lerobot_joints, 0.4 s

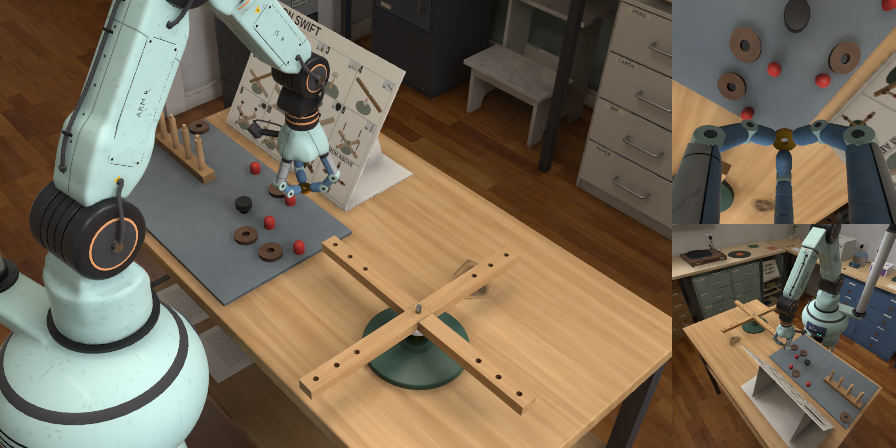R joints 6 24 117 2 35 4, 429 -43 105, 0 1 -100, 98 -19 0, 22, tips 0 -19 131, 16 9 132, -17 9 132. Torso joints 317. Base. Camera -504 -771 1039, 62 44 -65, 57 -82 -1
{"j1.pos": 5.9, "j2.pos": 23.8, "j3.pos": 116.7, "j4.pos": 1.5, "j5.pos": 35.3, "j6.pos": 3.5, "grip.pos": 15, "thumb_x.pos": 0.0, "thumb_y.pos": -18.5, "thumb_z.pos": 131.4, "index_x.pos": 16.3, "index_y.pos": 9.5, "index_z.pos": 131.6, "middle_x.pos": -16.5, "middle_y.pos": 9.4, "middle_z.pos": 132.0, "t1.pos": 317.0, "forward.pos": 0.0, "left.pos": 0.0, "turn_left.pos": 0.0}

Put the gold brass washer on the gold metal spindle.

{"j1.pos": 21.6, "j2.pos": 20.2, "j3.pos": 119.5, "j4.pos": 2.5, "j5.pos": 36.6, "j6.pos": -22.2, "grip.pos": 5, "thumb_x.pos": 0.0, "thumb_y.pos": -17.3, "thumb_z.pos": 130.4, "index_x.pos": 12.9, "index_y.pos": 7.5, "index_z.pos": 130.2, "middle_x.pos": -13.6, "middle_y.pos": 7.3, "middle_z.pos": 130.5, "t1.pos": 317.0, "forward.pos": 0.0, "left.pos": 0.0, "turn_left.pos": 0.0}
